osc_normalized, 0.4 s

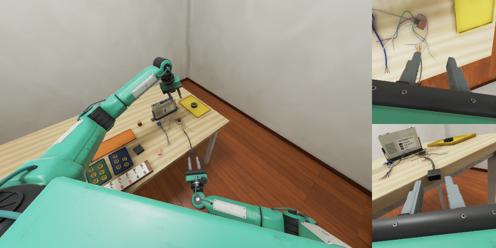R 461 44 0, 95 32 3, 32 -94 -8, 36. L 727 205 224, 15 -23 -96, 44 -86 27, 43. Camera 132 17 684, 65 14 -75, 21 -98 0

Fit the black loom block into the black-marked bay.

[0.144, 0.047, -0.006, 0.004, -0.015, 0.000, 0.35, 0.000, 0.000, 0.000, 0.000, 0.000, 0.000, 0.22]
